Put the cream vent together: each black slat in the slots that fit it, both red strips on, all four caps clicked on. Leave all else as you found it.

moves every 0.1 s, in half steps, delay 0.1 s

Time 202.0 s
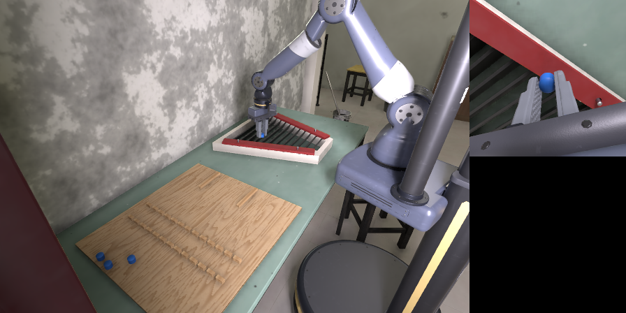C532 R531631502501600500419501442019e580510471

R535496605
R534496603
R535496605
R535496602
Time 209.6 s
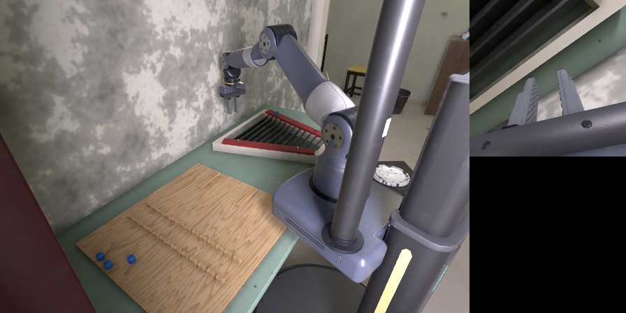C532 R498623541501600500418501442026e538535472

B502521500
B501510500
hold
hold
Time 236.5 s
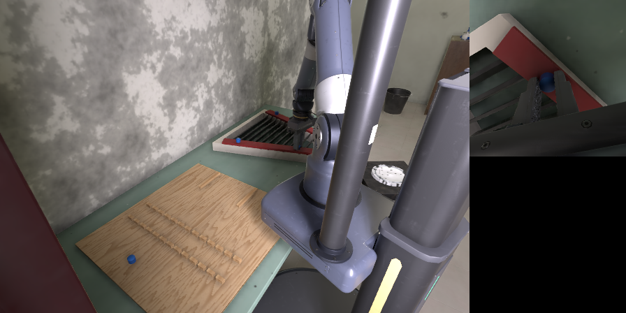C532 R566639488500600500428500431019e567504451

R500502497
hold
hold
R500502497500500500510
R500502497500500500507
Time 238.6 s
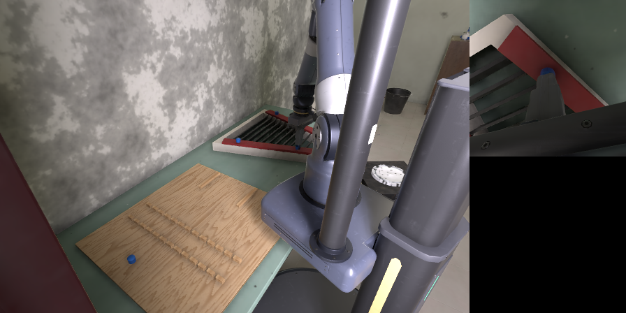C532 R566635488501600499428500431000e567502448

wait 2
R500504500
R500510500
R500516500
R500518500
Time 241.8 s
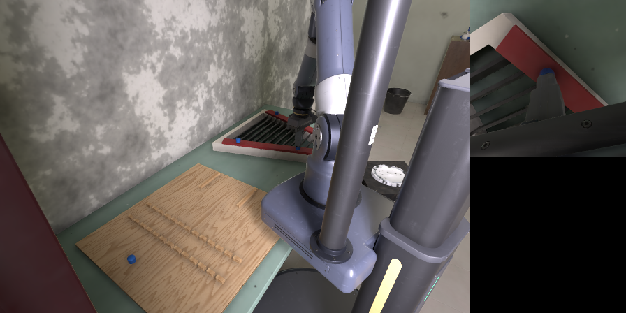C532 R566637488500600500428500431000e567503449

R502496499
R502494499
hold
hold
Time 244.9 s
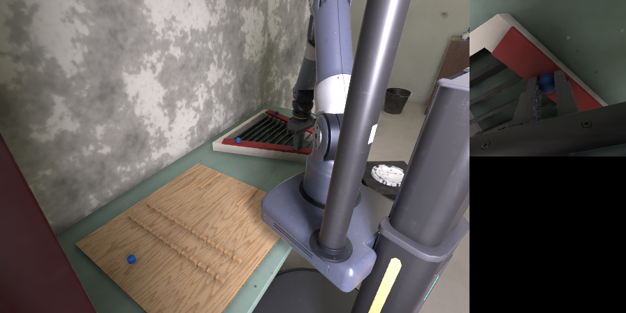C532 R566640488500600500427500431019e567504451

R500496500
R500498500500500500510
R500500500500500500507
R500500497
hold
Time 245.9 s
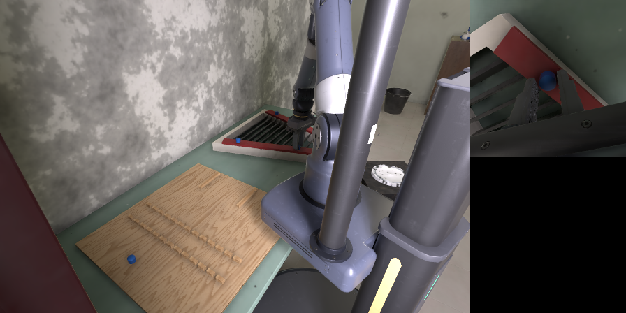C532 R566637488500600500427500431026e567503450

R449458474
R423472464
R407490457
R402500450
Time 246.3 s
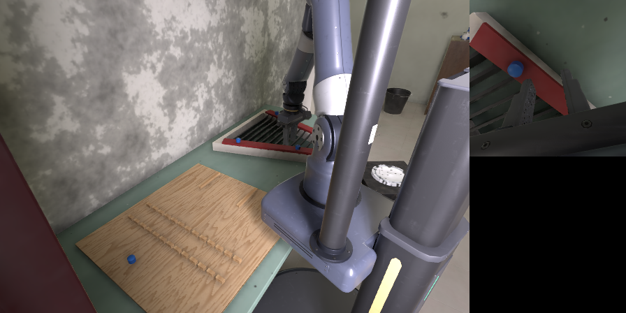C532 R553630482501600500427501431034e562498441

R402502445
R404502441
R405504438
R406504434
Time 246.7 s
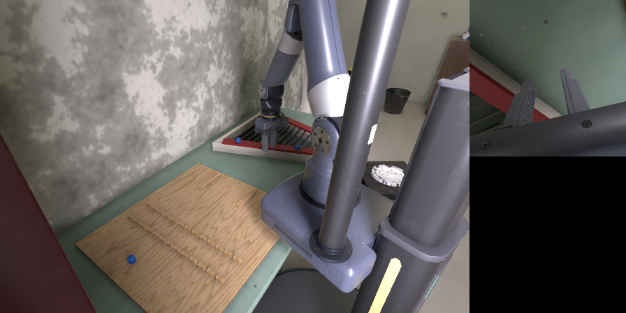C532 R529631468501600501427501431034e547496434

R410502431
R411502427
R414502428
R416504426
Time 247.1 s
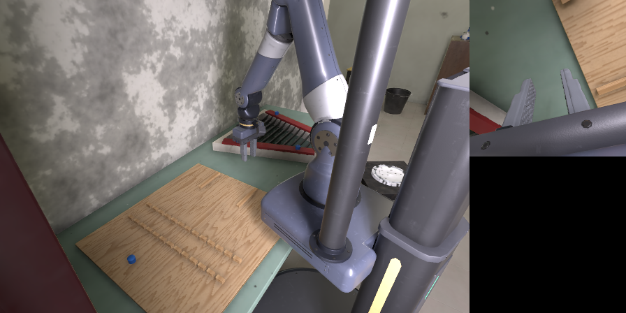C532 R513631455501600501427502431034e539496428

R415504422
R418502420
R421502420
R421502417
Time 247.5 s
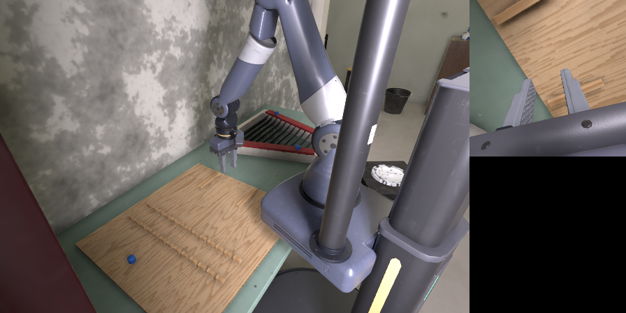C532 R495632439501600501427502431034e530497420

R423502416
R423502416
R424502415498502501500
R426502413
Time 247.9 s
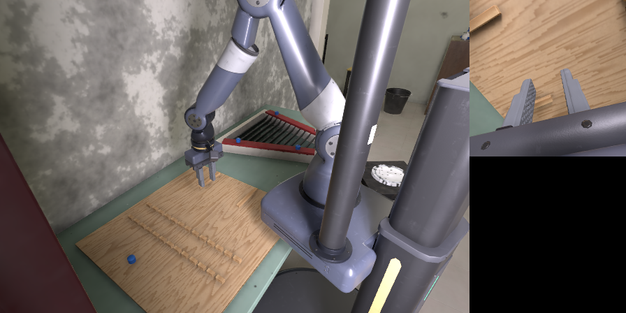C532 R476632418501600502427502432034e519501408

R429502414
R429502411
R430502412
R432500411
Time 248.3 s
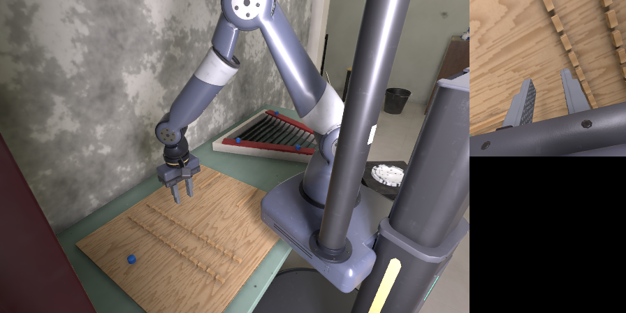C532 R463633402501600502427502432034e513504400

R435500411
R433502410
R435504411
R440506415
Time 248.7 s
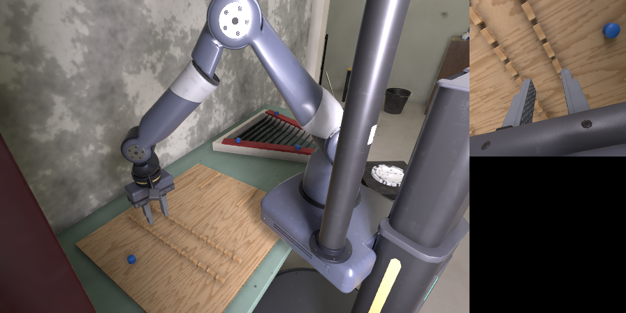C532 R446634380501600502427502432034e503513387

R446512423
R452526433
R462538449
R479538471
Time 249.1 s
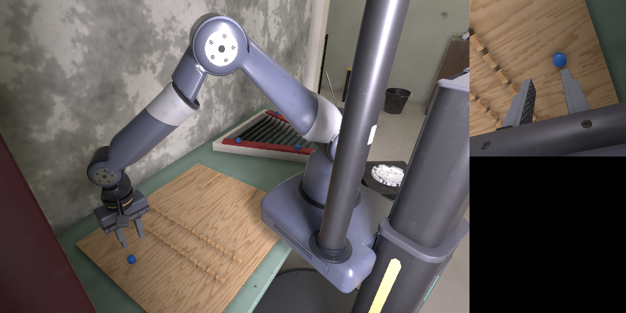C532 R436638367501600502426502432034e498520381

R494532489
R500518500
hold
hold
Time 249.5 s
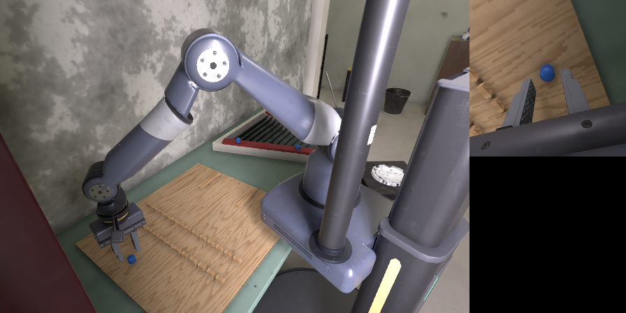C532 R434644364500600501427501432034e494526378

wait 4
R504498502
hold
hold
hold
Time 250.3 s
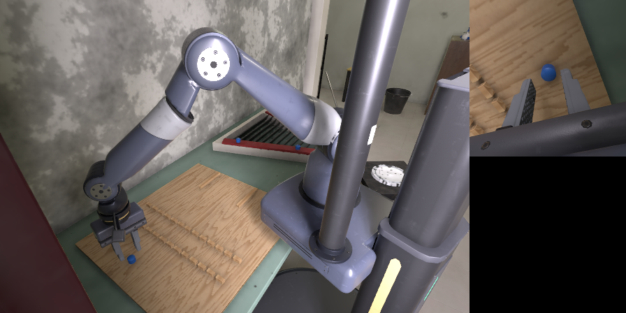C532 R435644364500600501427501432034e494526378

R500506500
R502516499498500501500
R502522499
R503522500
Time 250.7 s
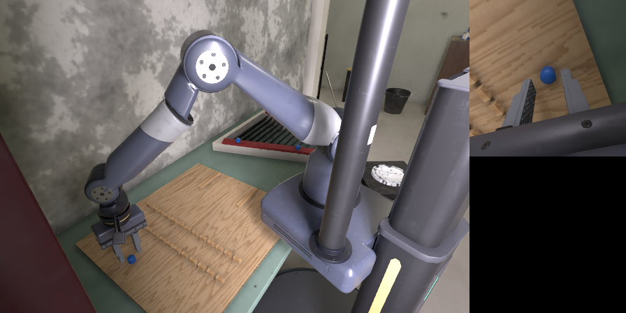C532 R435647364500600501427500432034e493527378

R501520502
R500516500
hold
hold
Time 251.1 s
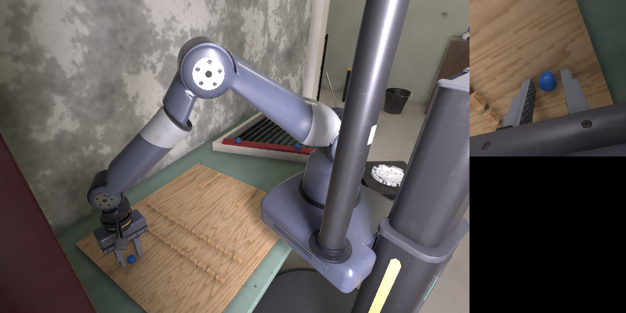C532 R435651364500600501427500432034e492529378

R503498500500500500466
hold
hold
hold
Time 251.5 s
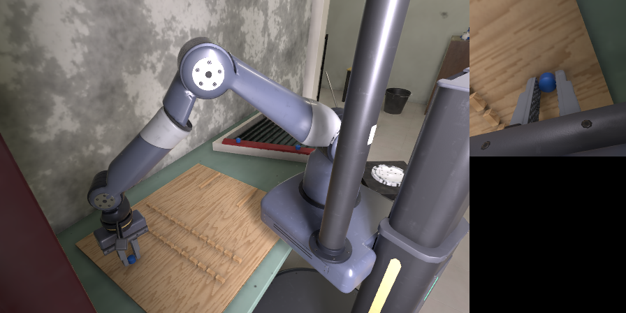C532 R435651364500600501427500432019e492530378

hold
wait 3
R501482502
R501464502
R505446503
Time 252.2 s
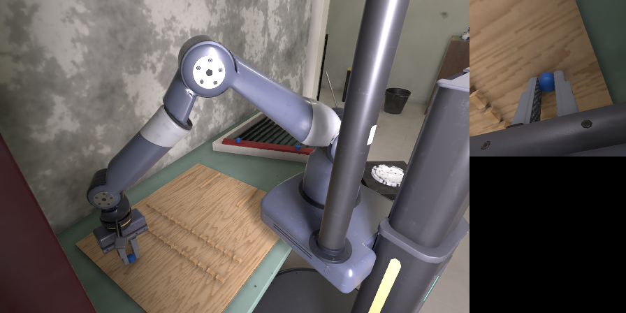C532 R435648364500600501427500432018e492529378

R512436511
R525438531
R541452552
R552468568
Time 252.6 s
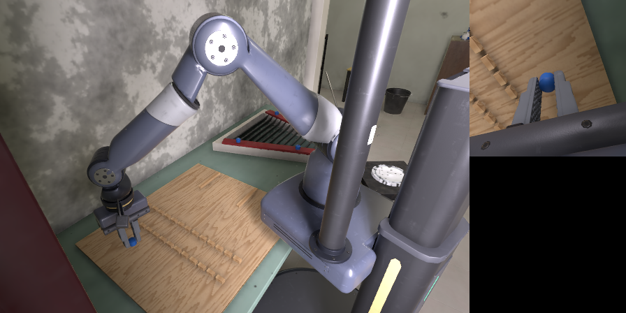C532 R438636369500600501427500432018e498520381

R560482578
R565492584
R569496586
R570498588
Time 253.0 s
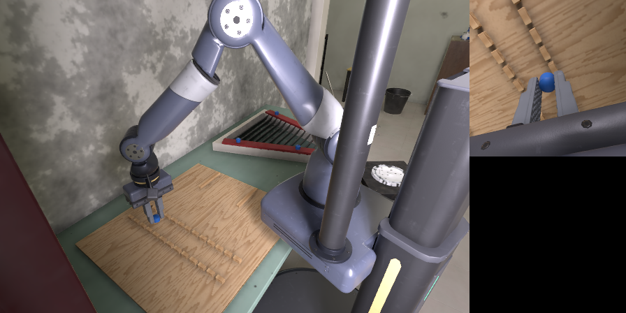C532 R451633386500600500427500432018e506510389

R569498586
R569496586
R570496585
R572498584
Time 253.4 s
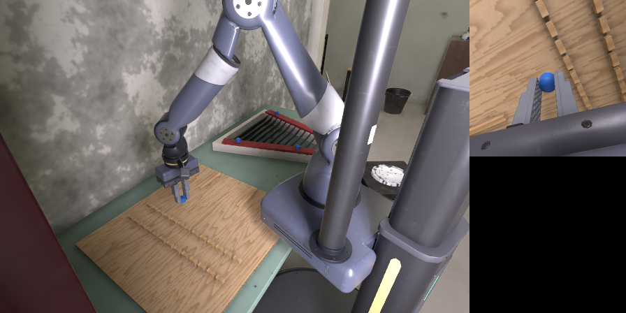C532 R466632404500600500427500432018e513504399

R572498584
R572496584
R572496584
R575498584
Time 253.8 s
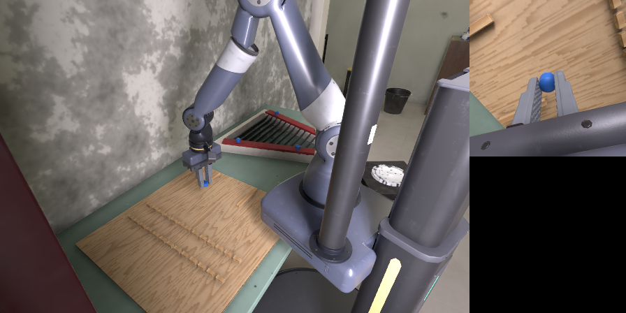C532 R481632422500600500427500432018e521499409

R575498581
R576496583
R576496583
R575498581
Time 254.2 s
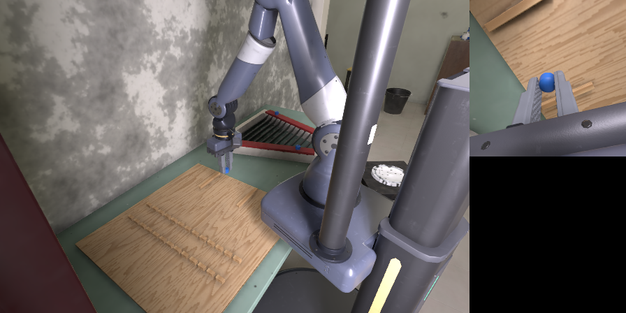C532 R497631440500600500427500432018e529497418

R576498580
R579496580
R578496579
R578496579
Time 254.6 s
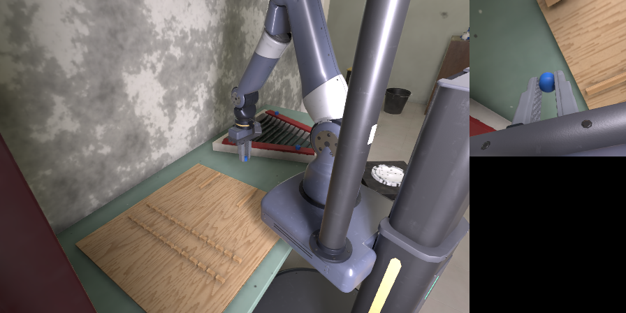C532 R513630457500600499427500432018e538496427

R578498579
R581498579
R581498579
R581496576
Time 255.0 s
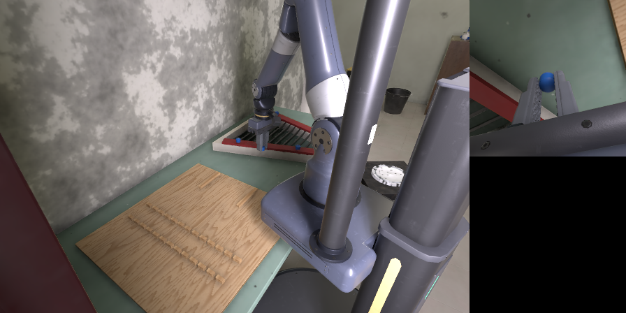C532 R530630473500600499427499432018e548497435

R581496576
R583496575
R583496575
R581496573
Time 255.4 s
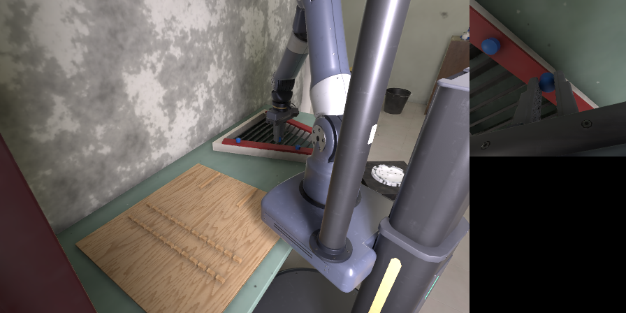C532 R548629489500600499427499432018e557499443

R583496572
R585498571
R583498569
R583496569
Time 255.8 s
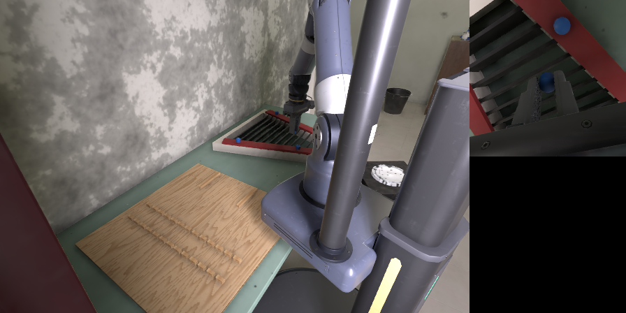C532 R566629505500600499427499432018e566504451

R585496568
R582500565
R577504561
R568514553
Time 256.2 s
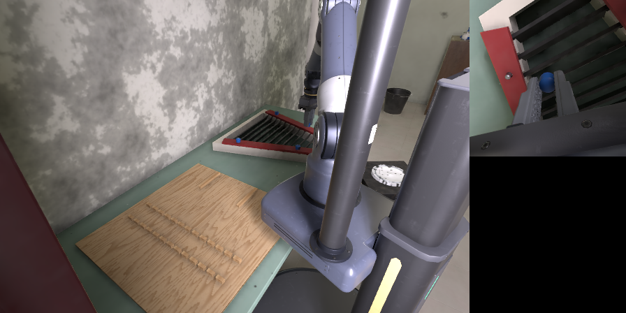C532 R584629519500600499427499432018e575510458

R555522543
R533528525
R513528510
R501518502
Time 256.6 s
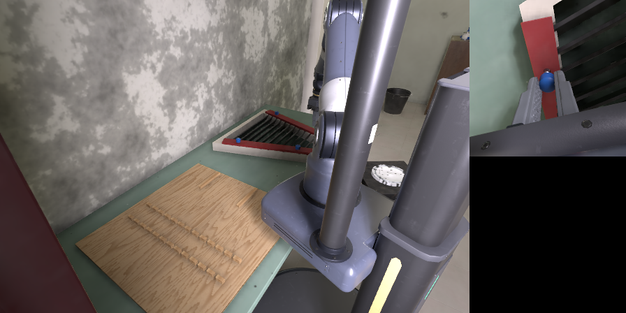C532 R593634527500600499426499432018e582518465

hold
hold
hold
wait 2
R499498496
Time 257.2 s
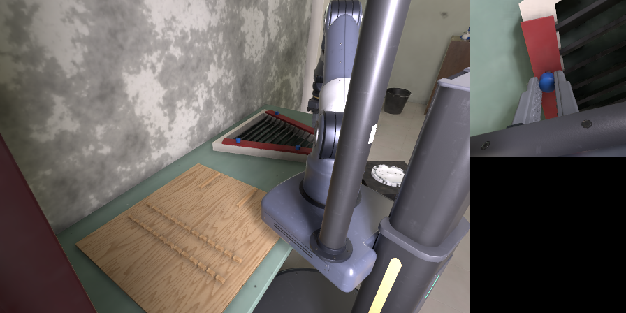C532 R593636527500600499427500432018e582520466

hold
R498500497
hold
hold
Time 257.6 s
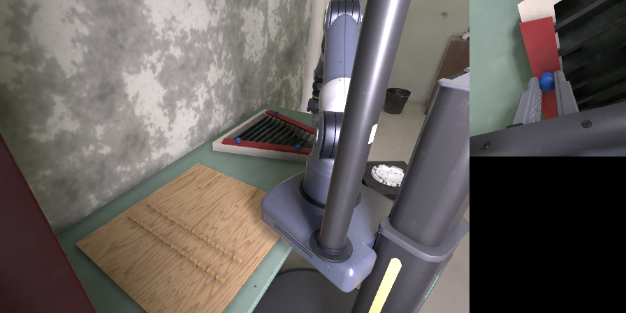C532 R593636527500600499426500432018e582520466

hold
R502502499500498500500
R502506499
R502508499
R500508500
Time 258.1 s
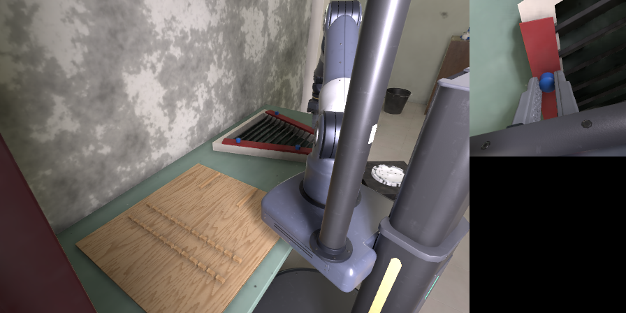C532 R593637527500600499427500431018e582520466

R500508500
R500510500
R500510497
R500512497
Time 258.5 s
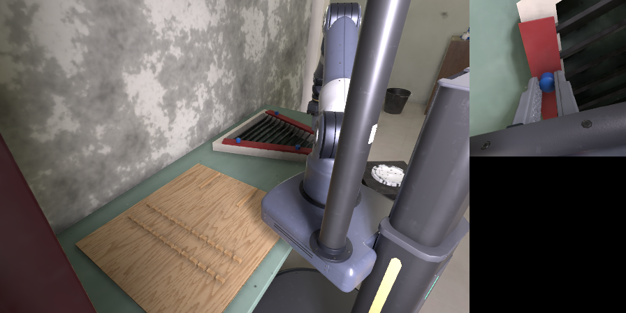C532 R593639527500600499427500432018e582521467

R500512497
R500516497
R500520497
R500524497
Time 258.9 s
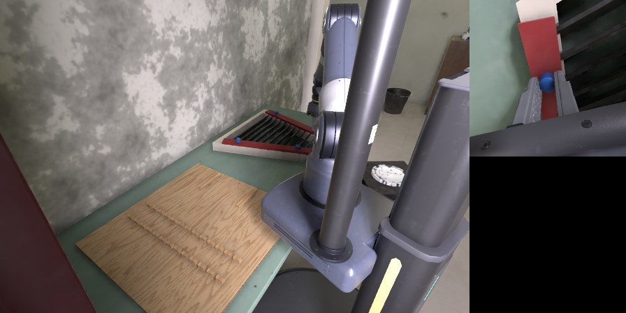C532 R593640527500600500427500432018e582522468

R500524497
R500522497
R500512497
R500500497
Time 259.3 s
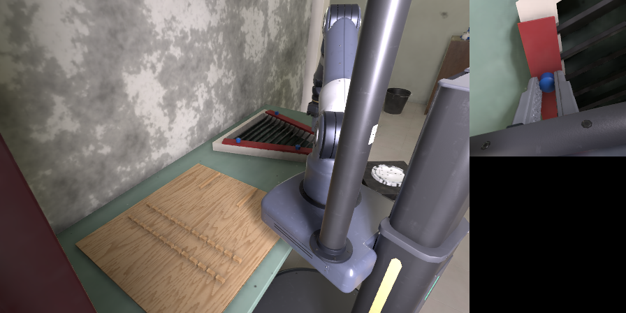C532 R593640527500600500427500432018e582522468

R500498497
hold
hold
R500498497502500499510
R500498497502500499507
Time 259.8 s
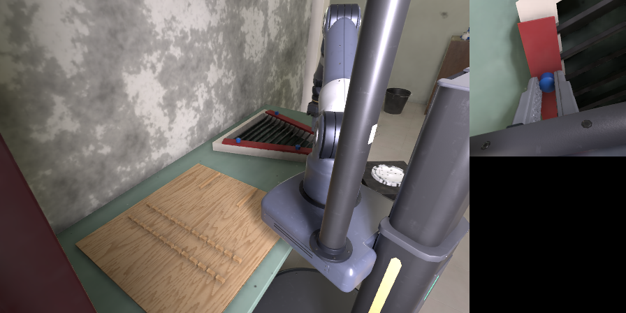C532 R593640527500600499427500432018e582522467

R500498497500500500500
hold
hold
hold
R499484498
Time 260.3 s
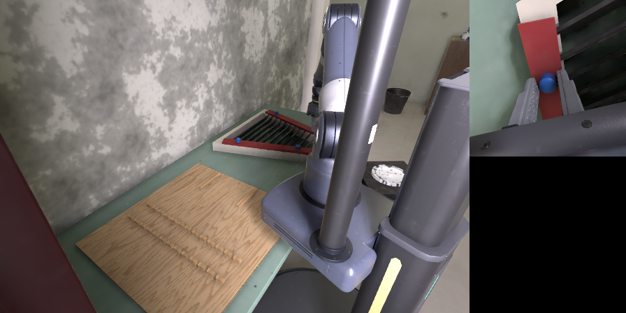C532 R593640527501600500427500432025e582522467

R499468498
R498448494
R498436484500500500534
R494430467
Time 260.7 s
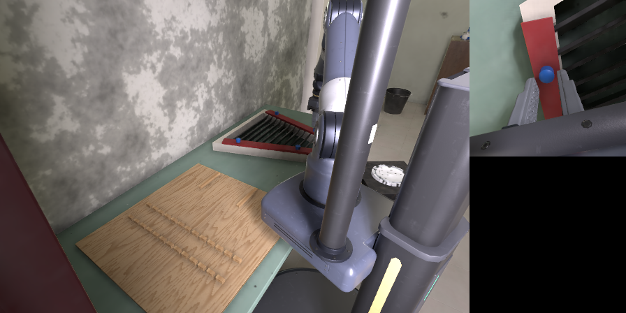C532 R593632527501600500427500432026e581518465

R490428446
R486432432
R486436424
R485444430
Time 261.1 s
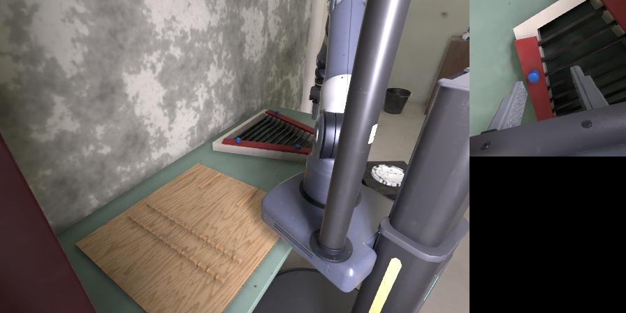C532 R591617515501600500427501432060e579506452

R488454440
R492468458
R496478473
R499488486
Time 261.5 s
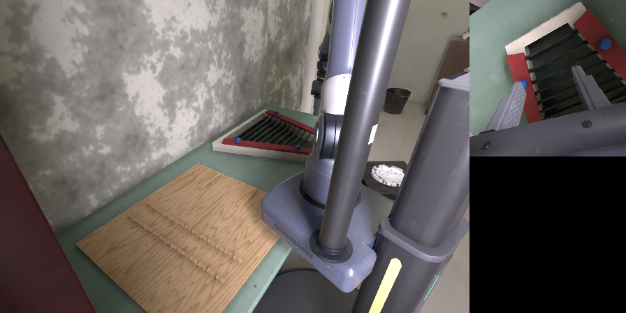C532 R589608503501600500427501432059e576496438

hold
hold
hold
hold
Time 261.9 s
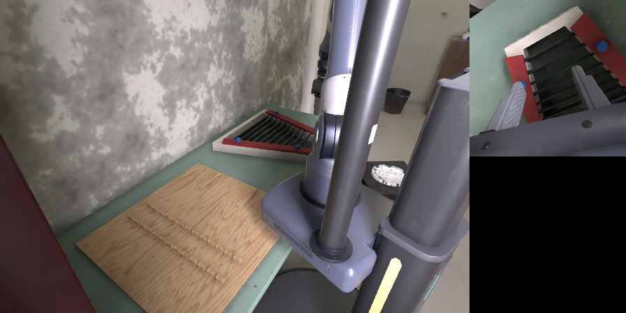C532 R589607503501600500427500432059e576496437

hold
hold
hold
hold
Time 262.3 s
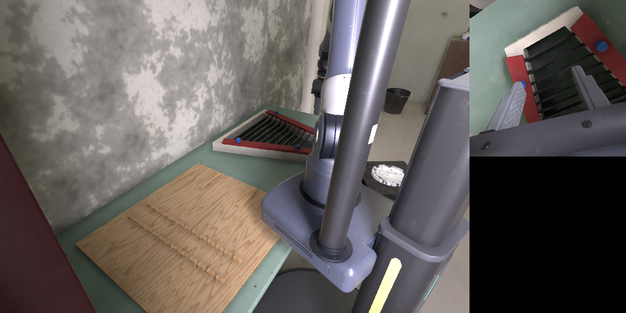C532 R589608503501600500427500432059e576496437

hold
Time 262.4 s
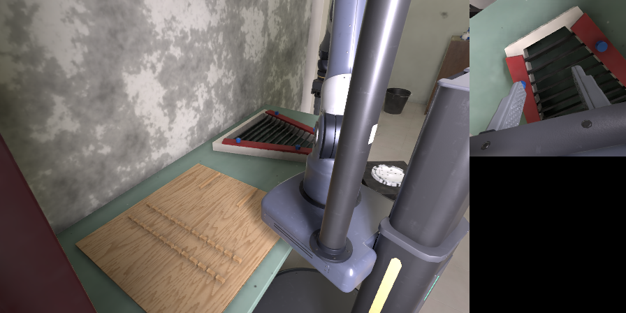C532 R589608503501600500427500432059e576496437

R499500498
done
